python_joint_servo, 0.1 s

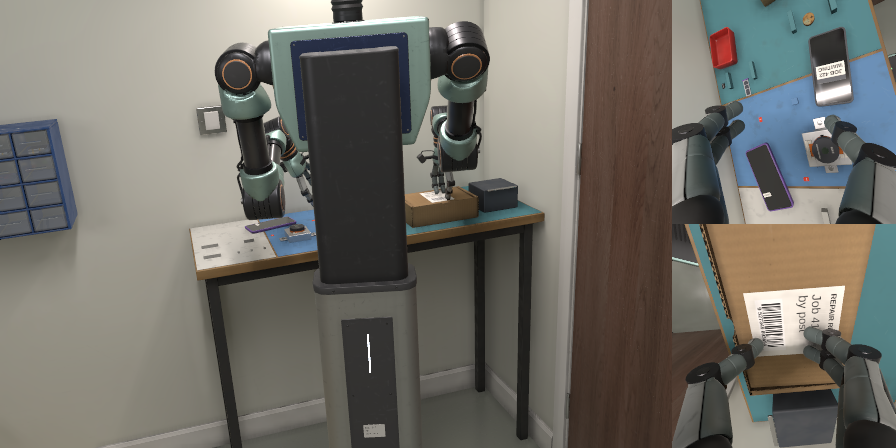R joints 31 2 71 2 -100 -16, 587 -252 82, 4 1 -100, 96 27 4, 44, tips 0 -31 145, 12 29 146, -12 30 146. L joints 7 -1 109 21 -94 1, 519 147 131, 35 -38 -86, -93 0 -37, 90, tips 0 55 145, 12 -53 147, -12 -53 147. Torso joints 837. Base. Camera -1322 -21 639, 95 6 -32, 3 -100 -8
right.servo_j([0.546, 0.038, 1.240, 0.042, -1.743, -0.286])
right.gripper.move(0.044)
right.move_thumb(0.000, -0.031, 0.145)
right.move_index(0.012, 0.029, 0.146)
right.move_middle(-0.012, 0.030, 0.146)
left.servo_j([0.126, -0.015, 1.896, 0.371, -1.635, 0.021])
left.gripper.move(0.090)
left.move_thumb(0.000, 0.055, 0.145)
left.move_index(0.012, -0.053, 0.147)
left.move_middle(-0.012, -0.053, 0.147)
torso.move(0.837)
base.move(0.000, 0.000, 0.000)

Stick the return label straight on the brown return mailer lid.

right.servo_j([0.544, 0.036, 1.232, 0.042, -1.733, -0.286])
right.move_index(0.012, 0.030, 0.146)
right.move_middle(-0.012, 0.030, 0.147)
left.servo_j([0.129, -0.016, 1.893, 0.369, -1.636, 0.021])
left.move_thumb(0.000, 0.054, 0.145)
